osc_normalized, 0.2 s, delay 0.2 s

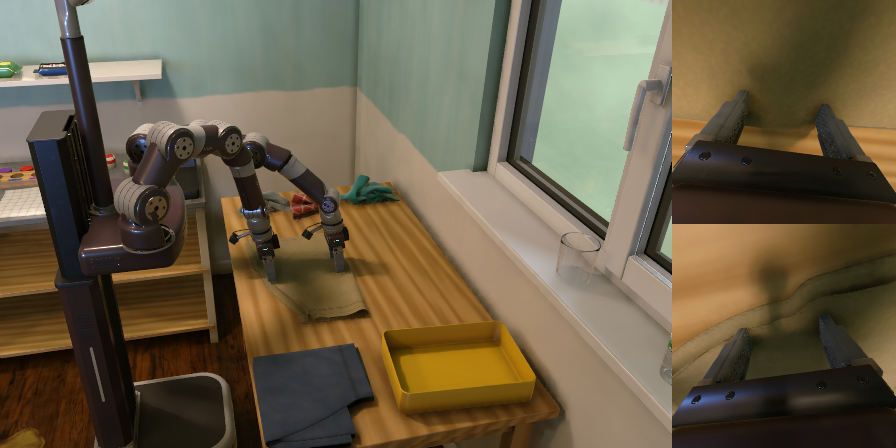R 388 37 17, 16 1 -99, 1 100 1, 80. L 606 35 19, 12 0 -99, 2 100 0, 81. Base. Camera 213 -1562 1074, 21 85 -49, 97 -23 1

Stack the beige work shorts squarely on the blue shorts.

[-0.002, 0.002, 0.000, 0.000, 0.000, 0.000, -0.50, 0.000, 0.000, 0.000, 0.000, 0.000, 0.000, -0.50, 0.000, 0.000, 0.000]
